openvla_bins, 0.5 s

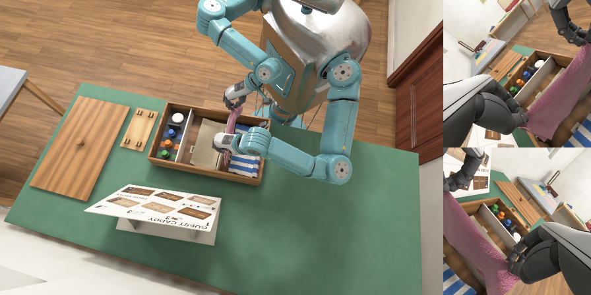R 51 -163 964, 2 38 93, -100 -2 3, 0, tips 15 43 122, 23 57 124, 4 55 124. L 14 6 899, 2 36 93, 93 34 -15, 0, tips 19 -44 123, 16 -58 125, 4 -52 123. Base. Camera 1063, -4 -37 -93

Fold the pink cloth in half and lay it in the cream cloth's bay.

128 128 128 128 128 128 0 128 128 128 128 128 128 128 128 128 128 128 128 128 128 128 0 128 128 128 128 128 128 128 128 128 128 128 128
